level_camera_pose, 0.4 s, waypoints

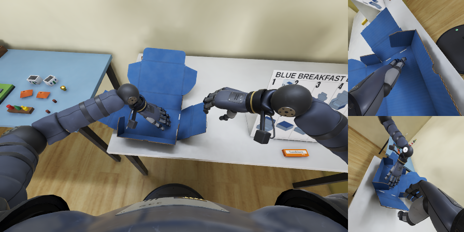R 144 434 279, -10 97 21, -87 -19 46, 40, tips 15 19 125, 21 75 125, 4 75 125, -13 75 122, -27 76 109. L -121 608 334, -33 94 3, -94 -33 -12, 27, tips 56 -104 74, 27 -143 97, 4 -150 106, -17 -145 97, -40 -123 85. Base. Head -1 58. Camera 636, 0 85 53, 100 0 0
R536609320490597521413481546040t500500500i500500500m500500500r500500500l500500500 L470652333467594503406467488027t500500500i500500500m500500500r500500500l500500500 B500500500 E500500

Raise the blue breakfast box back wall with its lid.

R536609320490597520413481546040 L480655333460592498410461482023m499507506
